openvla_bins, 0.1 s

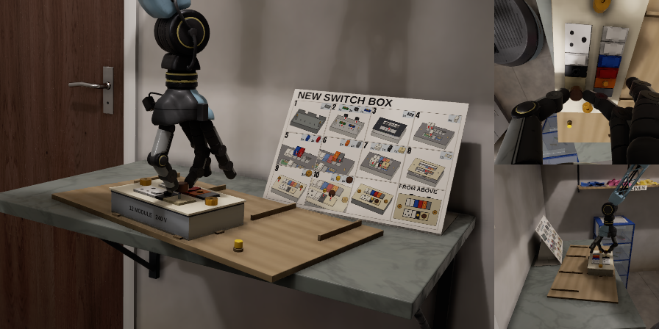R -127 27 1148, -2 97 23, 67 -15 73, 21, tips 0 -24 175, 30 96 176, 0 20 177, -30 107 171. Camera 374, 4 -98 -20

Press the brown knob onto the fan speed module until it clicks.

127 130 128 128 129 127 11 128 128 128 128 128 128 128 128 128 128 128 128
